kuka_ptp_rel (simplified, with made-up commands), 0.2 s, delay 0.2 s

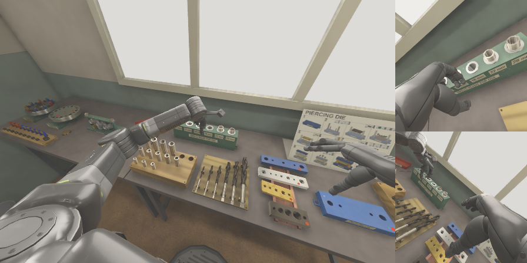R joints 90 85 -78 136 -100 42 -150, 386 -208 314, 24 29 -93, 81 46 36, 96, tips 15 -12 123, 21 106 124, 4 106 125, -13 107 122, -28 104 102. L joints 64 35 -59 89 37 -82 56, 595 209 162, 1 0 -100, -98 -22 -1, 37, tips 15 -21 125, 24 -72 126, 6 -72 125, -10 -41 65, -22 -40 58. Torso joints 373. Base. Head 21 41. Camera 71 30 625, 70 28 -66, 36 -93 0

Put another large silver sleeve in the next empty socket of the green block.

L: PTP_REL {A1 -3.93, A2 7.50, A3 2.34, A4 7.89, A5 1.12, A6 -1.12, A7 3.49}
L: GRIP(36.7)
L: SET_little({little_x 0.9, little_y 0.0, little_z 0.7})
